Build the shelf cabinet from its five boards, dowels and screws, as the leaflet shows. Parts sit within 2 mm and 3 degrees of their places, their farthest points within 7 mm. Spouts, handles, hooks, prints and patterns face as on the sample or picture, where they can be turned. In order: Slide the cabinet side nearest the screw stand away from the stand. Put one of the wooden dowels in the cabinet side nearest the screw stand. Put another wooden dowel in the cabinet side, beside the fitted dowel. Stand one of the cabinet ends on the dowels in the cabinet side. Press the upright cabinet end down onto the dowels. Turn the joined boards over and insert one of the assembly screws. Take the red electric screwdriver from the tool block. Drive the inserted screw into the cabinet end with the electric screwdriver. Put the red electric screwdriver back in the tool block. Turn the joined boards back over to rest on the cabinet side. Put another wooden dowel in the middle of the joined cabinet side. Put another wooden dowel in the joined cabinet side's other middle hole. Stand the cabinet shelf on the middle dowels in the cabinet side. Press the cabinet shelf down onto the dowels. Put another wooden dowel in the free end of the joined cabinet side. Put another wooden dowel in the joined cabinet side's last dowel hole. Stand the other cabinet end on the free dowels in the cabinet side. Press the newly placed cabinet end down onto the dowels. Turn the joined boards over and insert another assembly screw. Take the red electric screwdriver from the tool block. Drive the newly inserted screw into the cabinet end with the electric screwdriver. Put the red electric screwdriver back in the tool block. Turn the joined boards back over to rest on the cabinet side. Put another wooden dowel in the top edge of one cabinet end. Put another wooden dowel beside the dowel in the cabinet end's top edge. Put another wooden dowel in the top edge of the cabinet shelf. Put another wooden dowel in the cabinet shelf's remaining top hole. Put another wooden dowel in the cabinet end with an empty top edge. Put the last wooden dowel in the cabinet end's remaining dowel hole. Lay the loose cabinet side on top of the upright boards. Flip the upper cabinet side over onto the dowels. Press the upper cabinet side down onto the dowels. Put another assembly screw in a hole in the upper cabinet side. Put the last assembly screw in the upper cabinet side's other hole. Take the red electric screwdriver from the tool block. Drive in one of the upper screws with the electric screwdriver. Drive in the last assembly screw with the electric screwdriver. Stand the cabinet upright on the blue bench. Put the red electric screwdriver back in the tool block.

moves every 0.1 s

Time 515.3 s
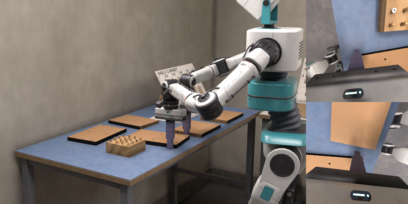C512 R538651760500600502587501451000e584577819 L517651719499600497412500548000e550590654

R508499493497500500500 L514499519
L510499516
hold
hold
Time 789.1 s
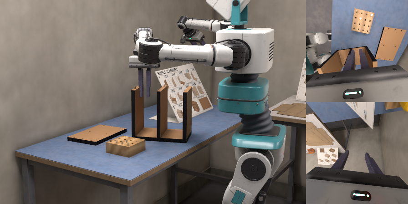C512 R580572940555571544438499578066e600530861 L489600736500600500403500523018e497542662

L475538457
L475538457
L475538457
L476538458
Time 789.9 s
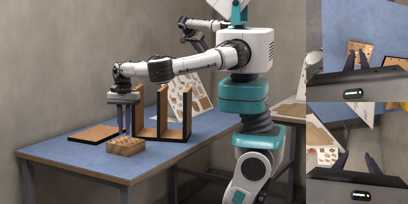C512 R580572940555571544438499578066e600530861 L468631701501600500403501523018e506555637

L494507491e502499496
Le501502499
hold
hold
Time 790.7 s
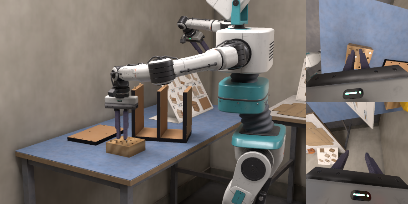C512 R580572940555571544437499578066e600530861 L467635699500600500403500523018e506555636

L501513500
L500511500500500500482
hold
L500502500
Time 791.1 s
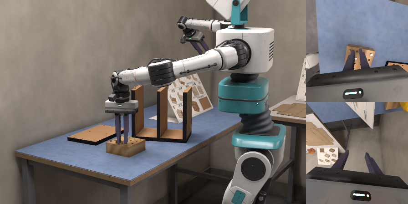C512 R580572940555571544438499578066e600530861 L467639699500600500403500523018e506557637

hold
hold
hold
L500498500
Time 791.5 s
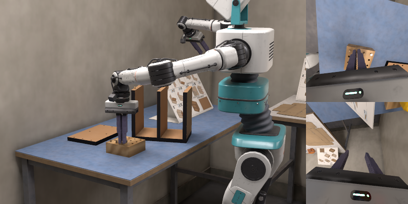C512 R580572940555571544438499578066e600530861 L467639699500600500403500523006e506557637

L500489500
L500479501
L505472507
L511467516e496486504
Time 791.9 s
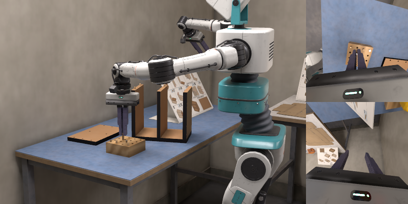C512 R580572940555571544438499578066e600530861 L468630700500600500403500523006e506555636

L518462526500500500500
L524459533
L526458536
L527457537
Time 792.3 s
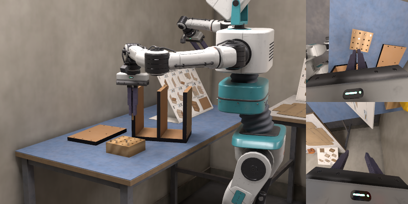C512 R580572940555571544438499578066e600530861 L479610716499600500403499523006e502548643

L527457537
L527457537e490479532
L527457537e492476534
L527459537e494477537
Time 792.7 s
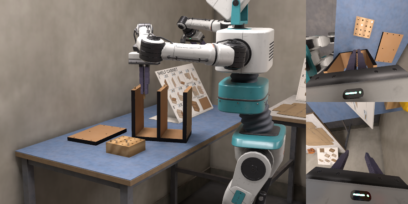C512 R580572940555571544437499578066e600530861 L491591732499600500403499523006e498539657

L529466541e496479541
L531475544e498483544
L529487539e500489540
L523498532e502493533
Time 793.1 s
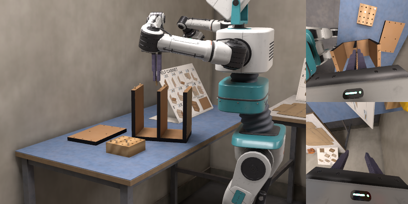C512 R580572940555571544437499578066e600530861 L504582750500600499403500523006e497531675

L514508521e501501519
L506513509
L501510502
hold
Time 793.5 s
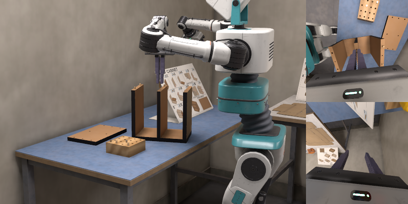C512 R580572940555571544438499578066e600530861 L507586754500600500403500523006e497532681

hold
hold
L501505500
L501509500
L500512500
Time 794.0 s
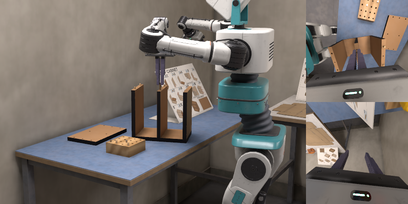C512 R580572940555571544438499578066e600530861 L507588754500600500403500523006e497533681

L500512500
L500513500
L500515500
L500517500
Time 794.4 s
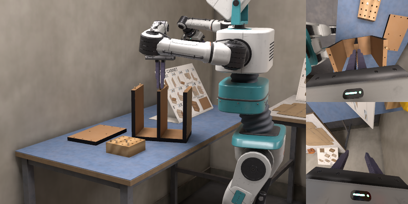C512 R580572940555571544437499578066e600530861 L507591754500600500403500523006e497536680

L500518500
L500516500
hold
hold
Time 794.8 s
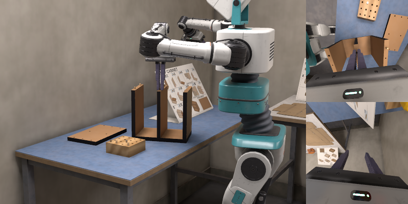C512 R580572940555571544437499578066e600530861 L507593754499600501403499523006e497537680

hold
hold
hold
L500506500
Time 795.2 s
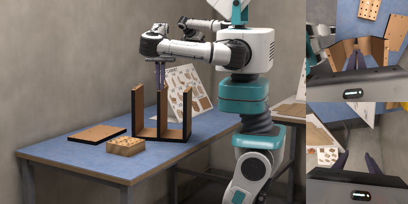C512 R580572940555571544438499578066e600530861 L507593754500600500403500523006e497537680

L500500500500500500512
L500499500
hold
L500499500
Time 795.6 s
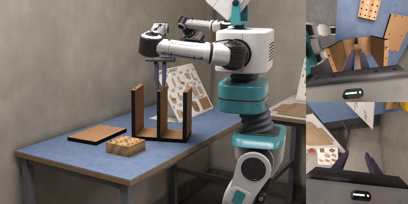C512 R580572940555571544438499578066e600530861 L507593754500600500403500523018e497537680

L500498500
L499491499
L498484498
L493487492
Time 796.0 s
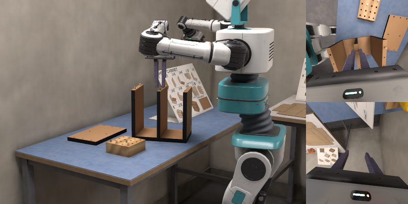C512 R580572940555571544437499578066e600530861 L507589753499600500403499523018e497535680

L486494485
L477500474e500499473
L469507466
L467518463
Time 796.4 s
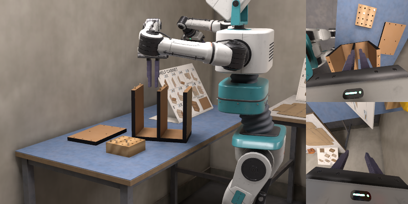C512 R580572940555571544438499578066e600530861 L499588745500600500403500523018e497535669

L468530464
L469536466
L469538467
L470539467
